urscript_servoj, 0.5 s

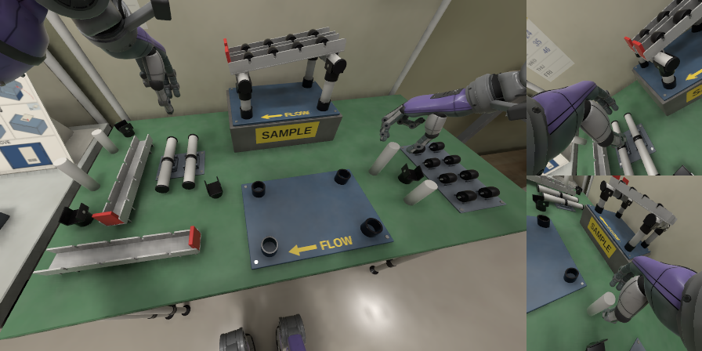R joints 77 100 -52 109 110 -51 -24, 429 -410 985, 0 0 -100, 87 50 0, 47, tips 15 16 124, 24 77 126, 6 78 125, -10 40 66. L joints 123 40 -76 107 65 -90 64, 559 109 1081, 0 0 -100, -100 0 0, 48, tips 15 -15 124, 24 -78 125, 6 -79 125, -10 -40 66. Torso joints 405. Base. Head -11 52. Camera 168 -15 1277, 60 -12 -79, -20 -98 0
servoj([1.3495, 1.7449, -0.9113, 1.9092, 1.9145, -0.8820, -0.4196]) # right
rq_move(131) # right
set_thumb([0.015, 0.016, 0.124]) # right
set_index([0.024, 0.077, 0.126]) # right
set_middle([0.006, 0.078, 0.125]) # right
set_ring([-0.010, 0.040, 0.066]) # right
servoj([2.1526, 0.6975, -1.3282, 1.8664, 1.1323, -1.5661, 1.1191]) # left
rq_move(128) # left
set_thumb([0.015, -0.015, 0.124]) # left
set_index([0.024, -0.078, 0.125]) # left
set_middle([0.006, -0.079, 0.125]) # left
set_ring([-0.010, -0.040, 0.066]) # left
set_torso([0.405])
set_base([0.000, 0.000, 0.0000])
set_head([-0.1992, 0.9128])

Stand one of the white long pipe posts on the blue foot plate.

servoj([1.3009, 1.7320, -0.9802, 1.9078, 1.8960, -0.7726, -0.4506]) # right
rq_move(181) # right
set_thumb([0.015, 0.024, 0.124]) # right
set_index([0.024, 0.065, 0.126]) # right
set_middle([0.006, 0.068, 0.125]) # right
rq_move(127) # left
set_middle([0.006, -0.078, 0.125]) # left
set_head([-0.2009, 0.9129])
